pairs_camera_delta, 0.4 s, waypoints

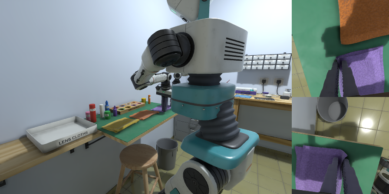R 225 74 1170, -12 97 22, 79 22 -57, 12. L 142 98 1062, 0 93 36, -80 -22 56, 9. Base. Camera 336, -1 -98 -21

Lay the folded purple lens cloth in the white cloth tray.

R: position x=-1 y=+1 z=+0 rotation rx=+0.0 ry=-0.1 rz=+0.0 grip=-8 | L: position x=-1 y=+1 z=+1 rotation rx=+0.0 ry=+0.0 rz=+0.1 grip=-3 | base forward=+0 left=+0 turn_left=+0.0
